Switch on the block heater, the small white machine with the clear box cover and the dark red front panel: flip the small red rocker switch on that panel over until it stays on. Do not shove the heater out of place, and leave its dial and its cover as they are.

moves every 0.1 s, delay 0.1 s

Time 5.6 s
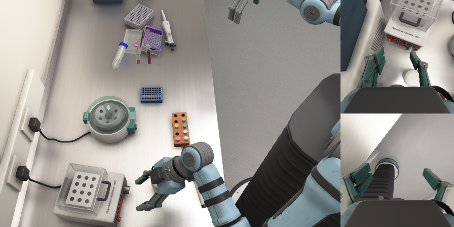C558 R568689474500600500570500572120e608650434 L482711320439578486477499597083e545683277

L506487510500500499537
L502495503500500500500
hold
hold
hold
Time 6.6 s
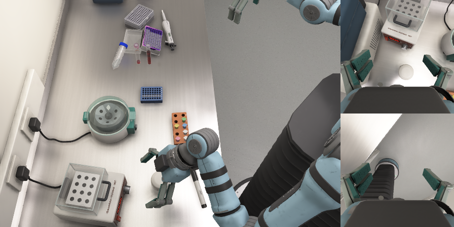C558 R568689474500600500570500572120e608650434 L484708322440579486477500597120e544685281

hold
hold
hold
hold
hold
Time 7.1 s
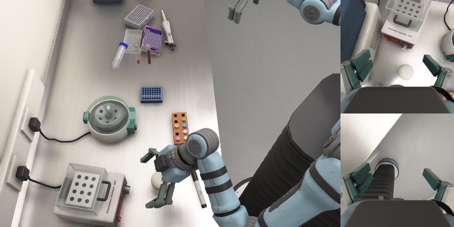C558 R568689474500600500570500572120e608650434 L484708322440579486477500597120e544685281

hold
hold
hold
hold
hold
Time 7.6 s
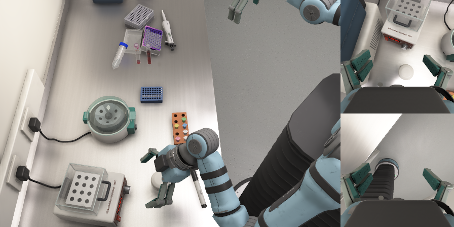C558 R568689474500600500570500572120e608650434 L484708322440579486477500597120e544685281

done
